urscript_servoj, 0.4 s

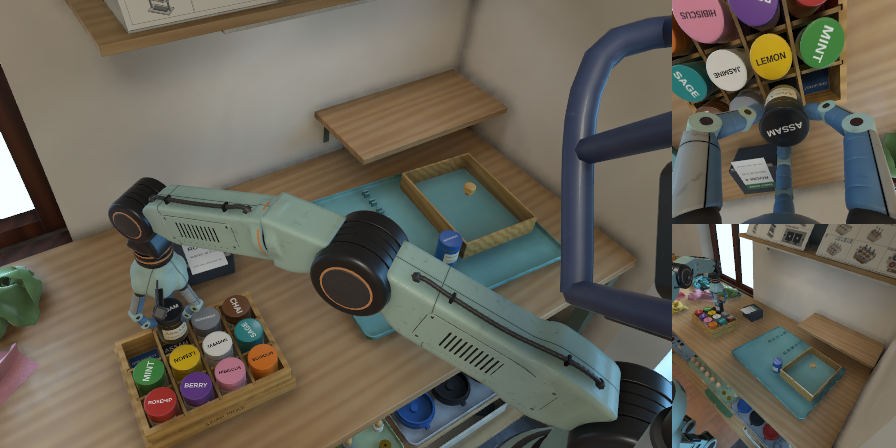R joints -24 62 39 -2 74 -8, 631 287 142, 0 1 -100, 84 54 1, 46, tips 0 -31 145, 27 16 146, -26 15 146. Torso joints 311. Base. Camera 15 490 974, 50 -50 -71, -66 -75 5
servoj([-0.4225, 1.0860, 0.6846, -0.0315, 1.2848, -0.1439])
rq_move(172)
set_thumb([0.000, -0.031, 0.145])
set_index([0.027, 0.016, 0.146])
set_middle([-0.026, 0.015, 0.146])
set_torso([0.311])
set_base([0.000, 0.000, 0.0000])

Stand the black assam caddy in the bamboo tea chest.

servoj([-0.4204, 1.1390, 0.7079, -0.0322, 1.2083, -0.1435])
rq_move(198)
set_thumb([0.000, -0.003, 0.132])
set_index([-0.008, -0.005, 0.123])
set_middle([0.008, -0.005, 0.124])
